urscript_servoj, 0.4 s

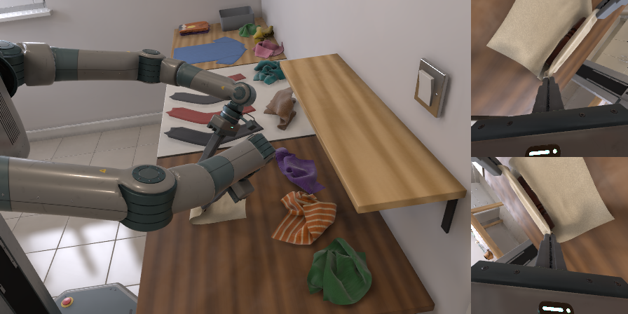R joints 73 7 -94 56 -61 90 7, 557 32 812, -62 24 -75, 42 -70 -57, 2. L joints 69 33 -83 66 -71 103 -5, 558 235 814, -62 -24 -75, -42 -70 57, 2. Torso joints 708. Base. Camera 643 -810 1528, 2 83 -56, 99 -10 -11
servoj([1.2821, 0.1288, -1.6459, 0.9795, -1.0720, 1.5780, 0.1224]) # right
rq_move(250) # right
servoj([1.1963, 0.5824, -1.4540, 1.1519, -1.2399, 1.7954, -0.0951]) # left
rq_move(250) # left
set_torso([0.708])
set_base([0.000, 0.000, 0.0000])

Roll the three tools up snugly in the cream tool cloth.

servoj([1.2635, 0.0363, -1.6601, 0.7537, -1.0777, 1.6529, 0.0138]) # right
rq_move(255) # right
servoj([1.1962, 0.4815, -1.4780, 0.9326, -1.2591, 1.8499, -0.1917]) # left
rq_move(254) # left
set_base([0.000, 0.000, 0.0003])
